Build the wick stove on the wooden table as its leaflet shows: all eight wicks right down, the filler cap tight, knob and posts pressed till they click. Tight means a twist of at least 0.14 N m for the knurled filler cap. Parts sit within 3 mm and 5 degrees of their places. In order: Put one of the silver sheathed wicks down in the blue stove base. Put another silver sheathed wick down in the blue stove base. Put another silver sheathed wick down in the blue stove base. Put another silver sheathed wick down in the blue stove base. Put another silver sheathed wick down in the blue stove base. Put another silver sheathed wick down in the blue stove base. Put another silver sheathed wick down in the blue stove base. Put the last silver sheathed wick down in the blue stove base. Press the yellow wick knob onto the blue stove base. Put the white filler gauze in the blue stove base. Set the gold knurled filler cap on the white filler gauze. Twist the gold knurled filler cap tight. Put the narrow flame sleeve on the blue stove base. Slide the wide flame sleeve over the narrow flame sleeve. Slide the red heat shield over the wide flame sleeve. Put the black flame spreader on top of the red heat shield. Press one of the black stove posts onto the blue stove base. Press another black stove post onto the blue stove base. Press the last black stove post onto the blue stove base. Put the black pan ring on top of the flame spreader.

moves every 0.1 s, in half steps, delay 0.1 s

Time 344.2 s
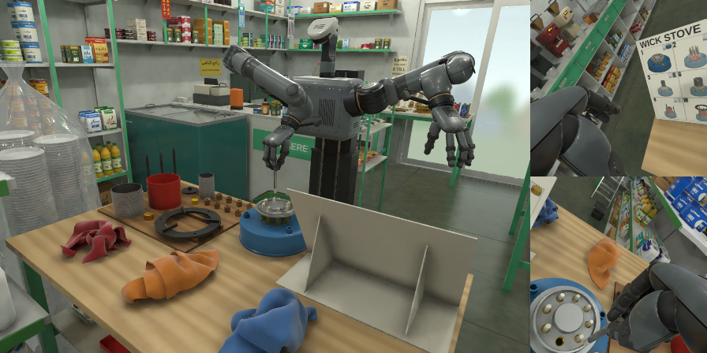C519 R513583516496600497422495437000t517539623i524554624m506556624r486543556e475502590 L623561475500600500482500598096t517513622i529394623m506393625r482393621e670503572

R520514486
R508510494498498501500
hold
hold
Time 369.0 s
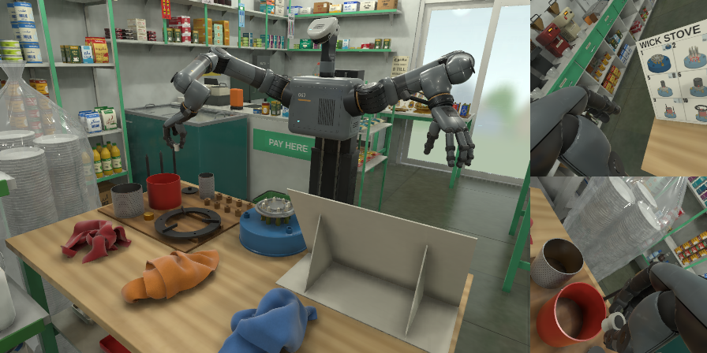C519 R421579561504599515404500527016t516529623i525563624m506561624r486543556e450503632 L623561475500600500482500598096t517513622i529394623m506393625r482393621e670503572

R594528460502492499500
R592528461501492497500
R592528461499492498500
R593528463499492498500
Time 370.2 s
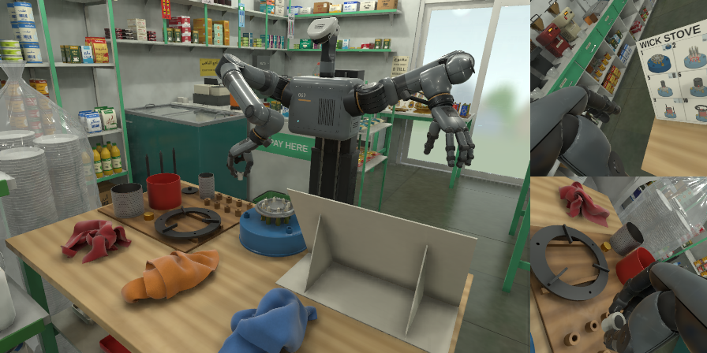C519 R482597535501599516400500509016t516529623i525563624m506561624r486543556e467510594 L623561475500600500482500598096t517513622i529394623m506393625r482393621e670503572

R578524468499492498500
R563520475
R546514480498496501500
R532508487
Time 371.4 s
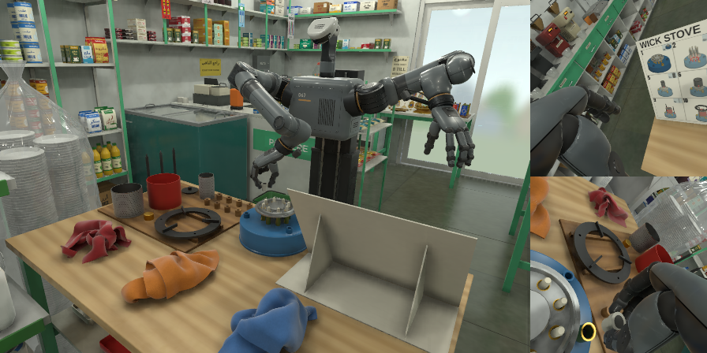C519 R501603526501599516400500503016t516529623i525563624m506561624r486543556e480517582 L623561475500600500482500598096t517513622i529394623m506393625r482393621e670503572

R502550499
R499536498
R501524502
R501512502
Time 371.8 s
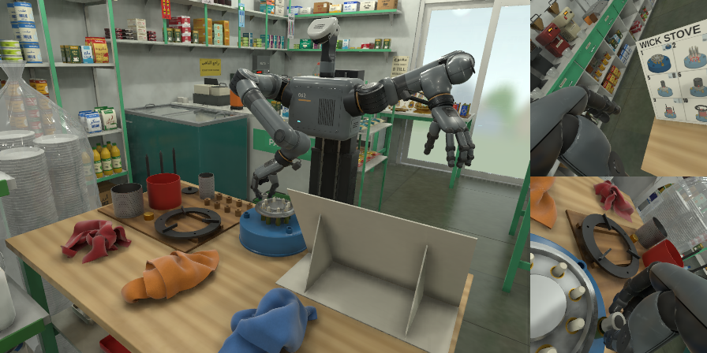C519 R502613526501599516400500503016t516529623i525563624m506561624r486543556e482522580 L623561475500600500482500598096t517513622i529394623m506393625r482393621e670503572

R500506500
R500508500
L500500500
hold
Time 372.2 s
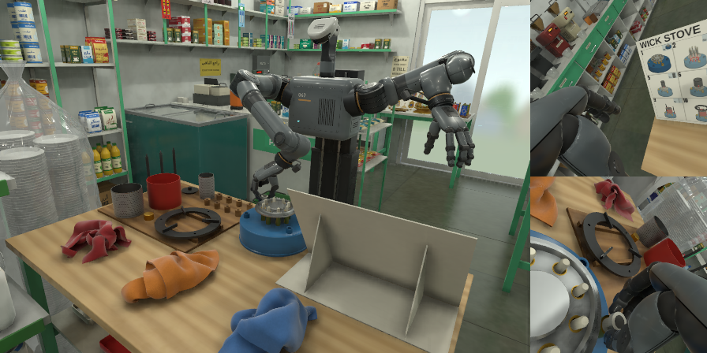C519 R502615526501599516400500504015t516530623i525563624m506561624r486543556e482524579 L623561475500600500482500598096t517513622i529394623m506393625r482393621e670503572

hold
R502482499
R500464500
R497454499t501508498m500497499
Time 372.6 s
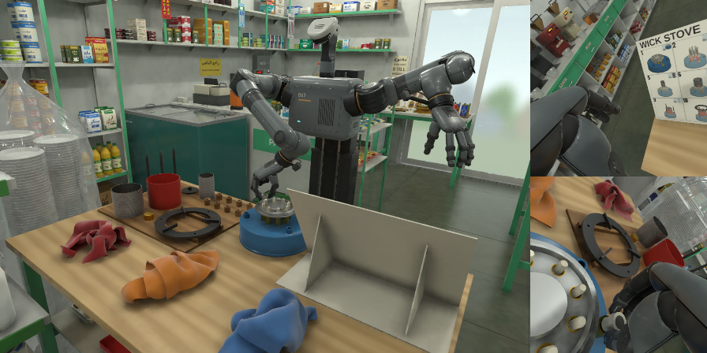C519 R502612526501599516400500503015t516530623i525563624m506561624r486543556e482523580 L623561475500600500482500598096t517513622i529394623m506393625r482393621e670503572

R500456500t501507499i500496499
R501474502
Rr500500501
hold
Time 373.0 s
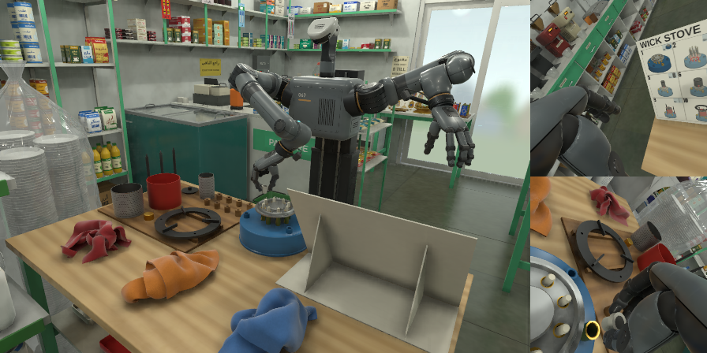C519 R502605526501599516400500503016t517529624i525563624m506561625r486543556e480518581 L623561475500600500482500598096t517513622i529394623m506393625r482393621e670503572

hold
R501522502
R501540502
R501540502
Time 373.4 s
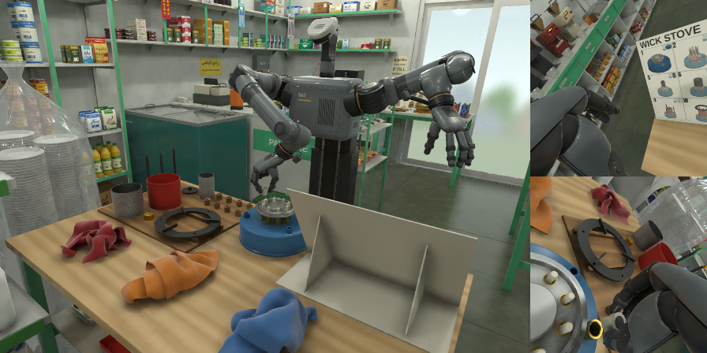C519 R502609526501599516400500503016t517529624i525563624m506561625r486543557e481519581 L623561475500600500482500598096t517513622i529394623m506393625r482393621e670503572

R500528500
R500518500
R500510500
R500508500
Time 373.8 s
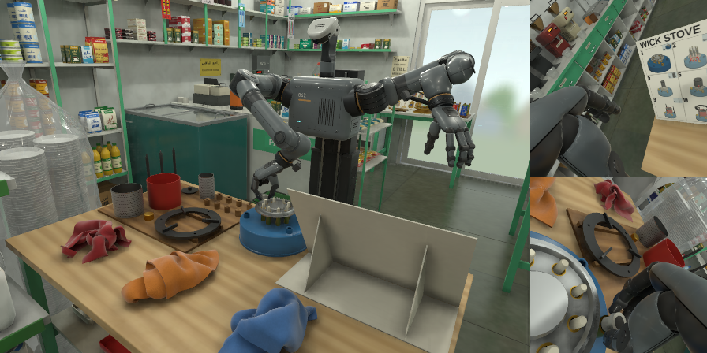C519 R502614526501599516400500503016t517529624i525563624m506561625r486543557e482523579 L623561475500600500482500598096t517513622i529394623m506393625r482393621e670503572

R500508500
R500506500
hold
hold
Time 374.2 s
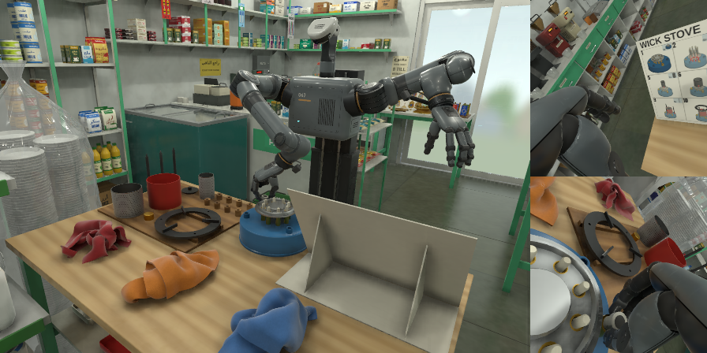C519 R502615526501599516400500503015t517530624i525562624m506561625r486543557e482524579 L623561475500600500482500598096t517513622i529394623m506393625r482393621e670503572

hold
hold
R501504502t501508498
R500510500r500500499
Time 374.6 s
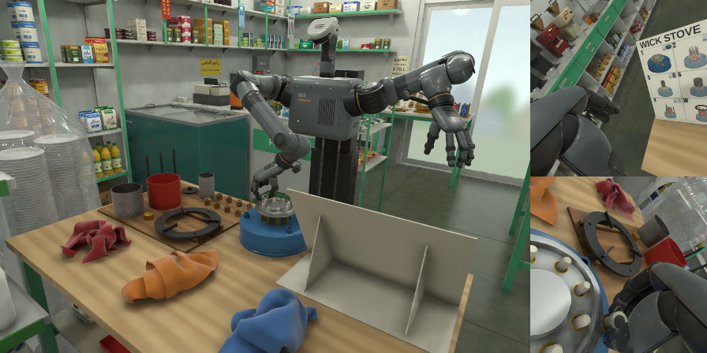C519 R502615526501599516400500503015t517530624i525562624m506560624r486543557e482524579 L623561475500600500482500598096t517513622i529394623m506393625r482393621e670503572

R500512500
R500498500t500509498i500495499m500497499
hold
R498498501
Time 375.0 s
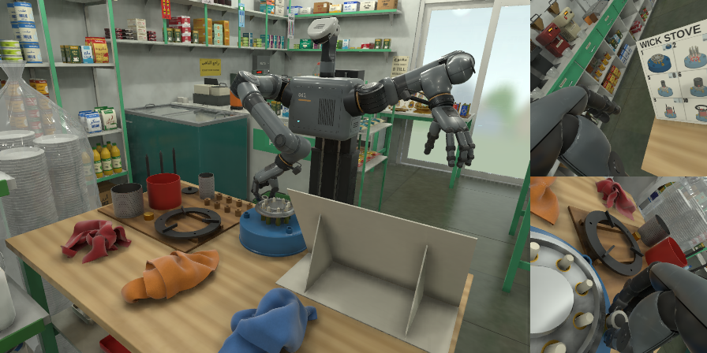C519 R502616526501599516400500503014t516531623i525562624m506560624r486543556e482525579 L623561475500600500482500598096t517513622i529394623m506393625r482393621e670503572

hold
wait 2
Rt501507498i500496499m500498499
Rt500502500i500499500m500499500
Rt500499500i500501500m500501500
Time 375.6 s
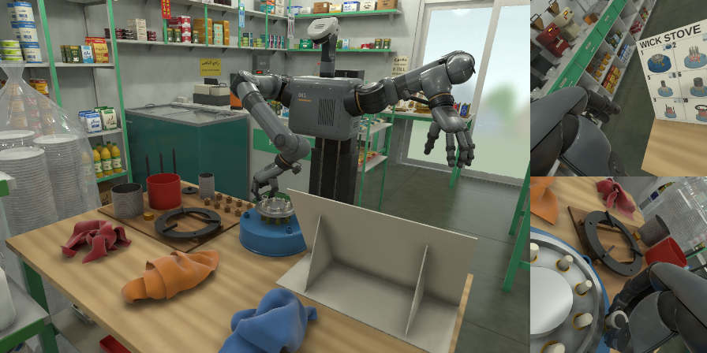C519 R502616526501599516400500503014t516531624i525562624m506560624r486543556e482525579 L623561475500600500482500598096t517513622i529394623m506393625r482393621e670503572

Rt500499500i500501500m500502500
Rt500498500i500502500m500502500
Rt500498500i500503500m500503500
Rt500495500i501506500m500507500r500499502
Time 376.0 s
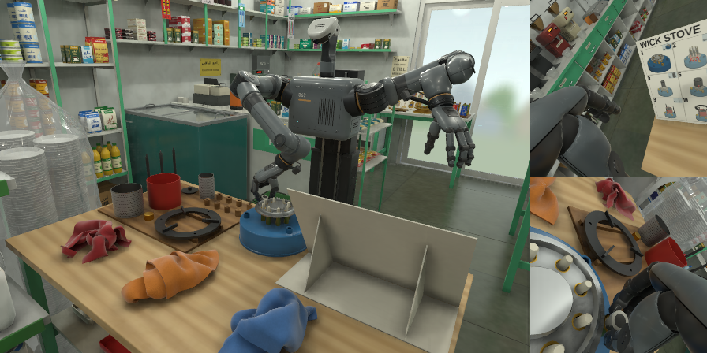C519 R502616526501599516400500503017t516529624i525564624m506561624r486543556e482525579 L623561475500600500482500598096t517513622i529394623m506393625r482393621e670503572

Rt501493500i501507500m500509500r500499505
Rt501495500m500508500r500498507
Rr500498506
Rr500499505
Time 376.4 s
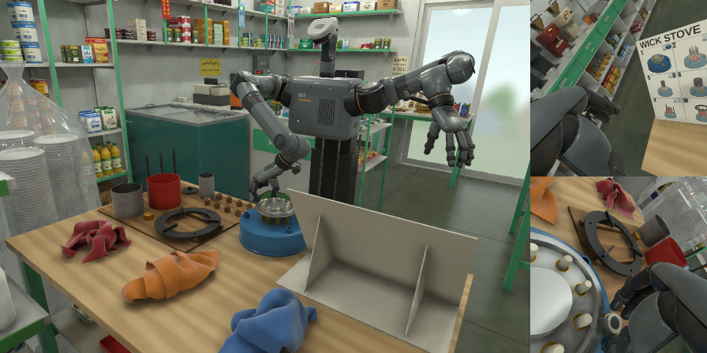C519 R502616526501599516400500503031t516522624i526571625m506570624r487541561e482525579 L623561475500600500482500598096t517513622i529394623m506393625r482393621e670503572

Rr500500504
hold
hold
R500482500t500495500i500505500m500505500
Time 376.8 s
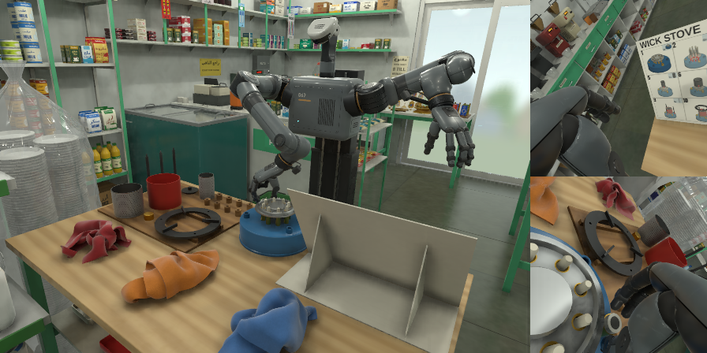C519 R502616526501599516400500503033t517522624i526571625m506572624r487540566e482525579 L623561475500600500482500598096t517513622i529394623m506393625r482393621e670503572

R498466501t500494500i501507500m500506500
R486468502t500494500
R470478501500498500500
R448490502500490500500m500501500
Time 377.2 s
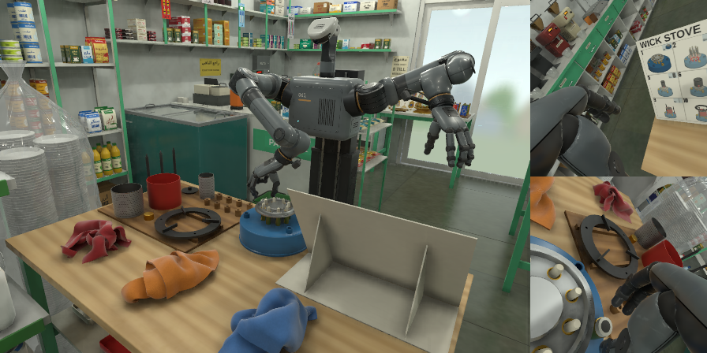C519 R501611526501599516400500503044t516517624i526577625m506577625r487541567e480521580 L623561475500600500482500598096t517513622i529394623m506393625r482393621e670503572

R428500503500484500500
R412508506500482500500
R399512506500478500500
R394514506500476500500
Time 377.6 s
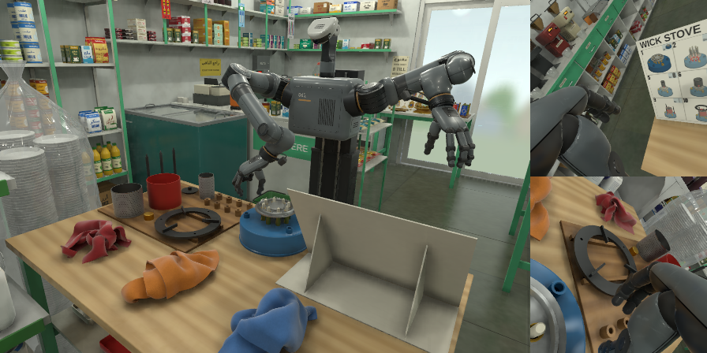C519 R486610527499599516400500493046t516515624i526578625m506578625r487541567e472518586 L623561475500600500482500598096t517513622i529394623m506393625r482393621e670503572

R394516506500476500500
R394518506498478501500
R394520506498478501500
R394522506500476500500
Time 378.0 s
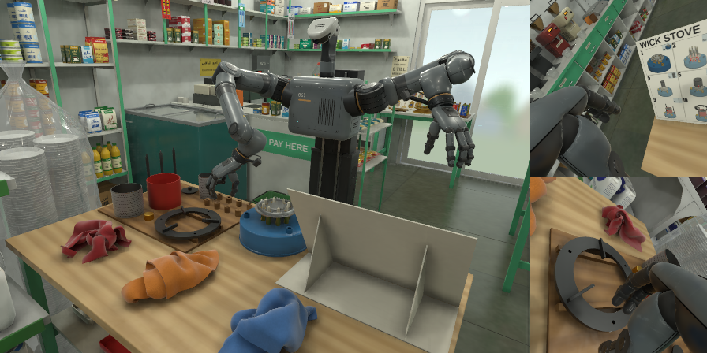C519 R462614528496599515403500475046t516515624i526578625m506578625r487541567e462517596 L623561475500600500482500598096t517513622i529394623m506393625r482393621e670503572

R394520506500476500500
R395522508498478501500
R396522505498478501500
R396522505498476501500
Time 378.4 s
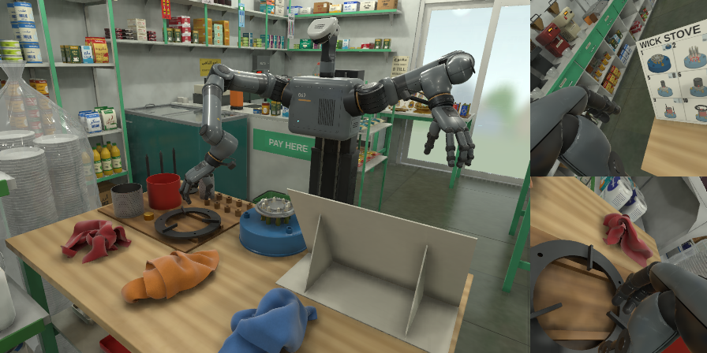C519 R439619530494599515409500458046t516515624i526578625m506578625r487541567e455520605 L623561475500600500482500598096t517513622i529394623m506393625r482393621e670503572

R396520505498476501500
R397520507498478501500
R399520506497478499500
R411520504497480499500
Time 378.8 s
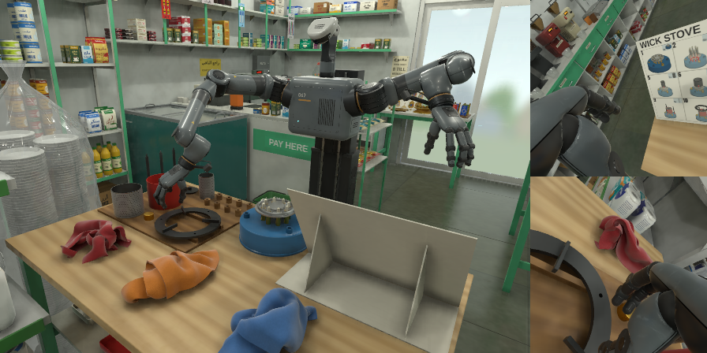C519 R415624531490599514418500442046t516515624i526578625m506578625r487541567e450526612 L623561475500600500482500598096t517513622i529394623m506393625r482393621e670503572

R426516502498484501500
R445512501498488501500
R464508499497492499500
R482504500
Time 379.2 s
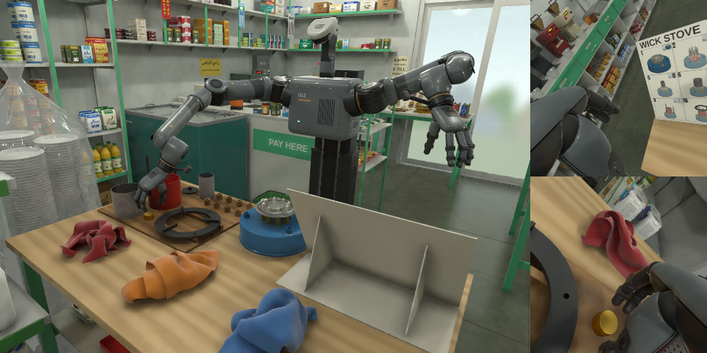C519 R399627532489599512426500432046t516515624i526578625m506578625r487541567e449535614 L623561475500600500482500598096t517513622i529394623m506393625r482393621e670503572

hold
hold
hold
hold
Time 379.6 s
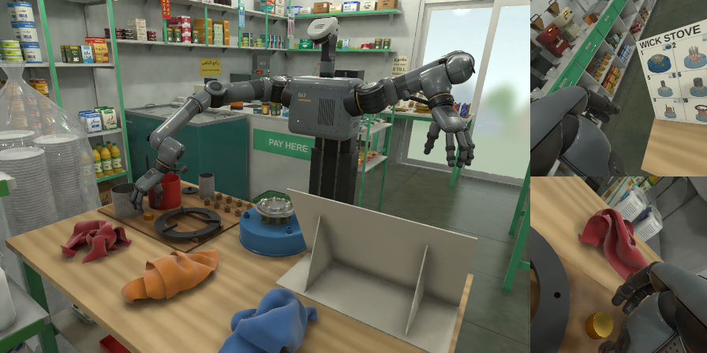C519 R396628532489599511427500431046t516515624i526578625m506578625r487541567e449537615 L623561475500600500482500598096t517513622i529394623m506393625r482393621e670503572

R497512495500498500500t500504500i500497500m500497500
R496528491t500506500i500495500m500495500
R499536494m500495500
R499534498t500505500i500495500m500495500
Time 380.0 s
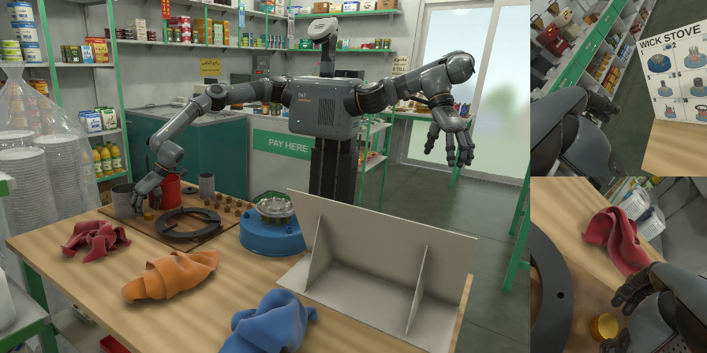C519 R396632531489599511428500430039t516519624i526575625m506575625r487541567e450540613 L623561475500600500482500598096t517513622i529394623m506393625r482393621e670503572

R500524500500500500500t500505500i500495500m500495500
R502512499i500495500m500495500
R500504500t501500500i500495500m500495500
Ri500501500m500495500
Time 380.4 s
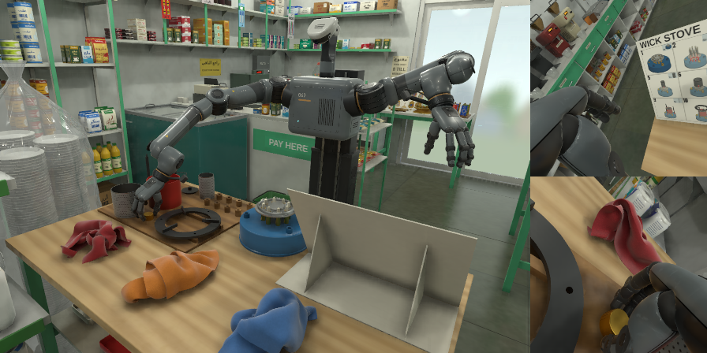C519 R396636531489599511428500430030t516523624i526570625m506569625r487541567e451544611 L623561475500600500482500598096t517513622i529394623m506393625r482393621e670503572

Rt501506499i500499500m500499500
Rt500512497i500497499m500498498r500500497
Rt500515497i500495499m500497498
Rt500511498r500500497
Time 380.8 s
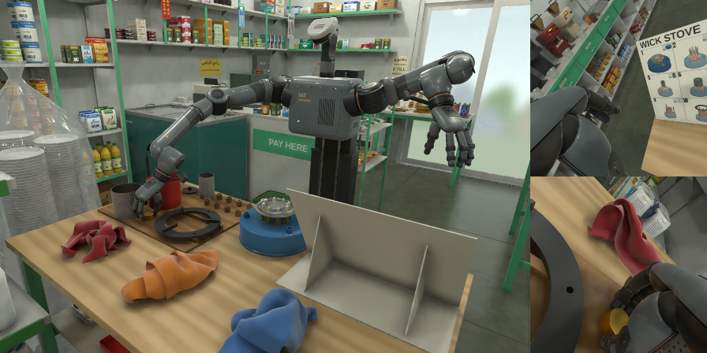C519 R396636531489599511428500430028t517525623i526570625m506569624r487541565e451544611 L623561475500600500482500598096t517513622i529394623m506393625r482393621e670503572

R500498500t501508499i500495499r500500497
R500484500t501508498r500500497
R504466500r500500497
R520452500t501509498r500500497
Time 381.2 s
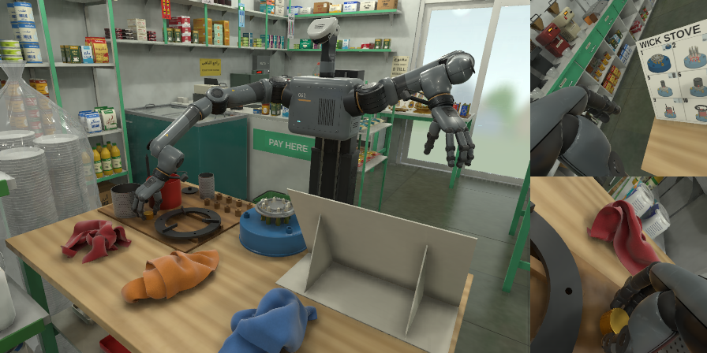C519 R396634531489599511428500430027t517525623i526570625m506569624r487541561e451543612 L623561475500600500482500598096t517513622i529394623m506393625r482393621e670503572

R543448497500502500500
R567450497500504500500r500501497
R585454497503504501500t501511498i500494499m500495499e503430501
R596460497503504501500t501512497m500494498
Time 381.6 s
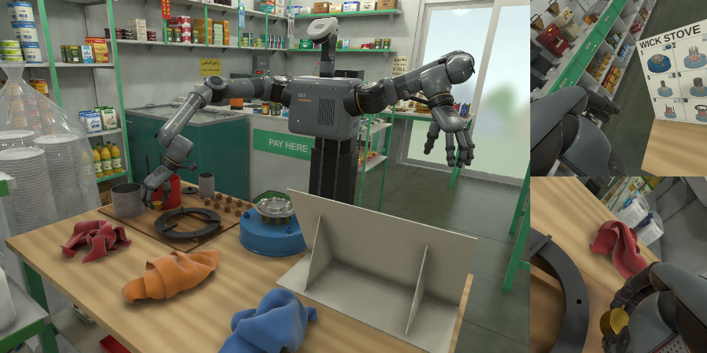C519 R407623530489599511427499432027t517525623i526570625m506569624r487541558e449531615 L623561475500600500482500598096t517513622i529394623m506393625r482393621e670503572

R599466495502506499500i500493498r500501499
R602470496
R602474496502504499500r500501499
R602478496500504500500
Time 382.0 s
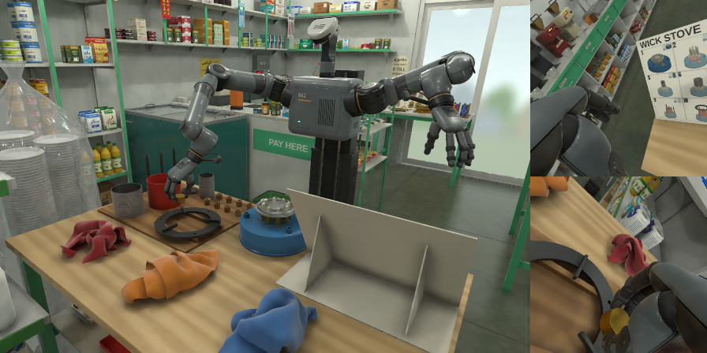C519 R429616529489599512425500434027t517525623i526569624m506568624r486542557e450519614 L623561475500600500482500598096t517513622i529394623m506393625r482393621e670503572

R604478495500504500500
R604480495502504499500
R604482495502506499500
R604482495
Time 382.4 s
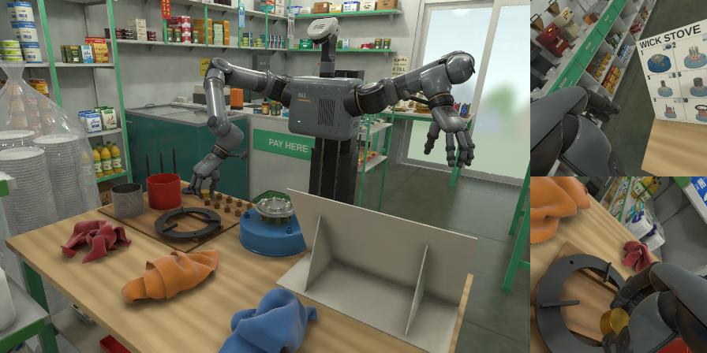C519 R452612528490599512423500437027t517525623i526569624m506568624r486543556e454514609 L623561475500600500482500598096t517513622i529394623m506393625r482393621e670503572

R602480496502504499500
R605482497502504499500e537484456
R605482497500504500500
R600482497501504502500
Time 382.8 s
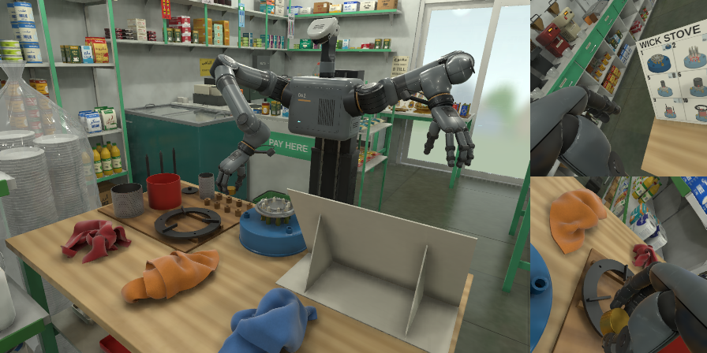C519 R475608527491599512421500439027t517525623i526569624m506568624r486543556e460511601 L623561475500600500482500598096t517513622i529394623m506393625r482393621e670503572

R599482495502504499500
R584484496502504499500
R572486497
R553492499500502500500
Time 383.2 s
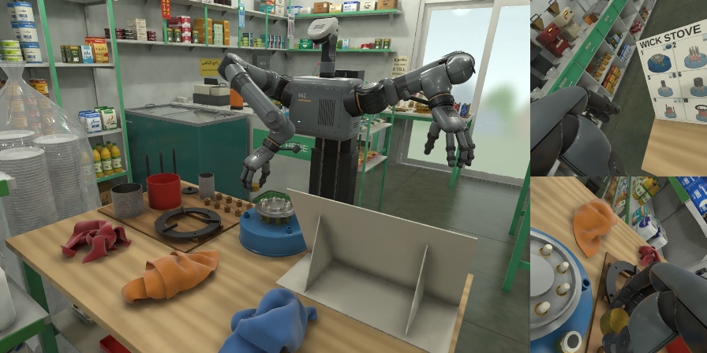C519 R495604526490599513419500442027t517525623i526569624m506568624r486543556e469509592 L623561475500600500482500598096t517513622i529394623m506393625r482393621e670503572

R536494501
R518496500
hold
R500500500
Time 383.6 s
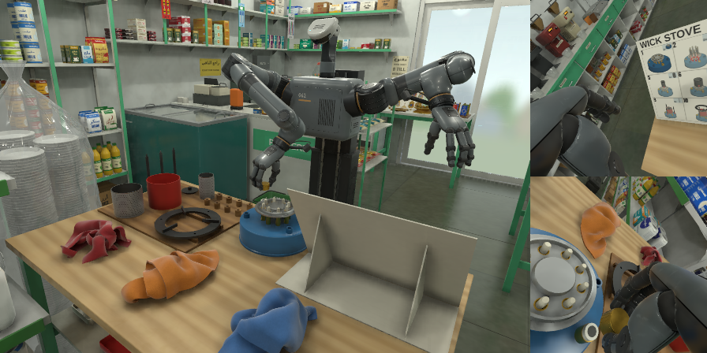C519 R502603526491599513418500442027t517525623i526569624m506568624r486543556e474509588 L623561475500600500482500598096t517513622i529394623m506393625r482393621e670503572

hold
R500504500
R501524502
R502546504
